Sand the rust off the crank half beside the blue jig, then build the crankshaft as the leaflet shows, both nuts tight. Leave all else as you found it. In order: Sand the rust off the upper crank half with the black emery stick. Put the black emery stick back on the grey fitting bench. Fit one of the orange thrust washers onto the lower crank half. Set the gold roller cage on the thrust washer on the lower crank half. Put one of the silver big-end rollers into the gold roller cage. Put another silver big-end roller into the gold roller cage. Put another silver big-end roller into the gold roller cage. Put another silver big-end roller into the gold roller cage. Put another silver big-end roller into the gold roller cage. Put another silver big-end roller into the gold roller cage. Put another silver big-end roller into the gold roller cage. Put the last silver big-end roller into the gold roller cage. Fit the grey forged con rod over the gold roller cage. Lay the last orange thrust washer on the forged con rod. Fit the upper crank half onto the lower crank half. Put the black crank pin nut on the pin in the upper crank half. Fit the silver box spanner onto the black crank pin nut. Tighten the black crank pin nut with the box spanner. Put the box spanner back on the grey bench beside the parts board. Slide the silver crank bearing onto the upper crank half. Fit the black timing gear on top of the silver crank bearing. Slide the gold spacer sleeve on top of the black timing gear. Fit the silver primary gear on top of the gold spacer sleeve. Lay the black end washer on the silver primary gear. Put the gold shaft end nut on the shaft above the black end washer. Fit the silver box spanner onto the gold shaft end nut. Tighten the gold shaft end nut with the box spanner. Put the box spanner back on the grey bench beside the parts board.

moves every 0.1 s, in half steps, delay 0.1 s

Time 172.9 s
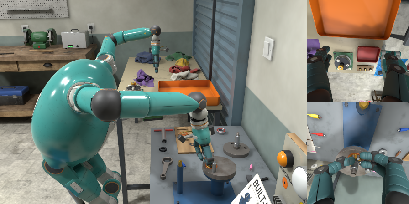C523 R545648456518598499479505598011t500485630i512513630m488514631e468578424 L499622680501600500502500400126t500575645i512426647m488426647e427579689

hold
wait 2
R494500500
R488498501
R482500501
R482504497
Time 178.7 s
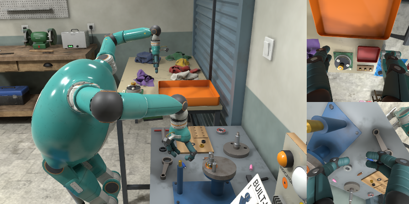C523 R523659477507600504421503562034t500473629i512525631m488525631e469579424 L499622680501600500502500400126t500575645i512426647m488426647e427579689

R443546568493440508500
R450538556494454506500
R463526541496472502500
R480512523498486500500
R493504508
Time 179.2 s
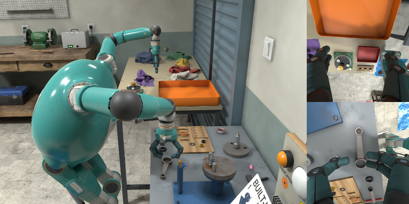C523 R509669493500600500402500518034t500473629i512525631m488525631e480581431 L499622680501600500502500400126t500575645i512426647m488426647e427579689

hold
hold
R500518500
R500538500500502502500
R500550500
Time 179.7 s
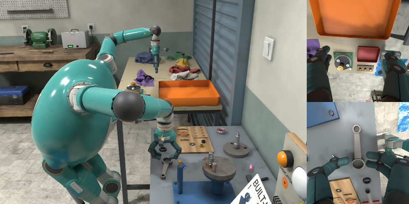C523 R508672494500600500401500516034t500473629i512525631m488525631e482582431 L499622680501600500502500400126t500575645i512426647m488426647e427579689

R502550498e517518509
R500542498
R500530500
R500522500
R500514500
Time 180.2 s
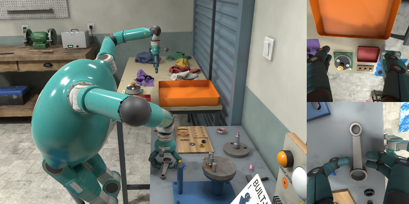C523 R509683494499600500401499517034t500473629i512525631m488525631e486587433 L499622680501600500502500400126t500575645i512426647m488426647e427579689

R500508500
hold
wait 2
Rt500506500i500495500m500495500
hold
Ri500495500m500495500
